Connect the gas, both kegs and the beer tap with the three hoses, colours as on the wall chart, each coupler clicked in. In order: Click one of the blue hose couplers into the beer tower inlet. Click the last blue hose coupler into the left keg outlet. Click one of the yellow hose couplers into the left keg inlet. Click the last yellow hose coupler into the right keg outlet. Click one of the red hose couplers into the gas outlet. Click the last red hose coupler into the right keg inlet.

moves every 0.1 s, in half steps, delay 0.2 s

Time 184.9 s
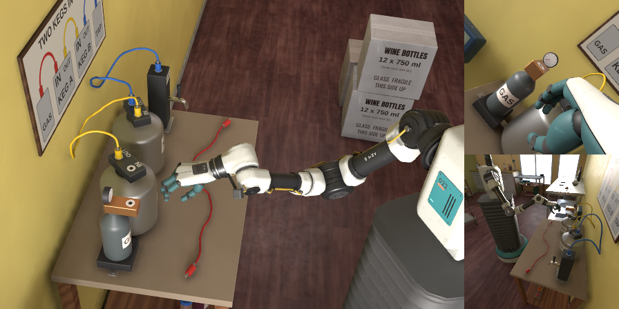C543 R482803520457590501410458487037t515521624i524573625m507573625r490540566l479539560e595798542

R539556473470522487500
R537558472470522487500
R533560473470522487500
R529560473470522487500
R524562472470522487500
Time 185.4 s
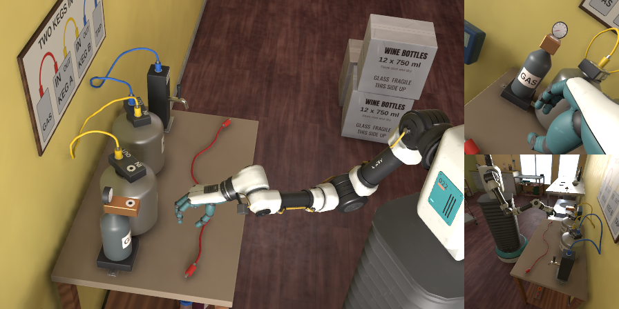C543 R491819513466593483406469515037t515521624i524573625m507573625r490540566l479539560e604804536

R522562471470522487500
R517554475474520488500
R511544477480516490500
R507532483485512493500
R504522488488510496500
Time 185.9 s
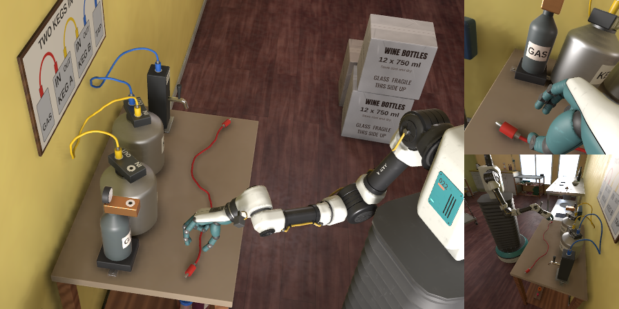C543 R495832506471590468408483536037t515521624i524573625m507573625r490540566l479539560e609806530

R504510492493506498500
hold
hold
hold
R495518485500510500500t500502500m500499500
R490538472500518500500t501508499i499496500m500496499r500500498l500500498
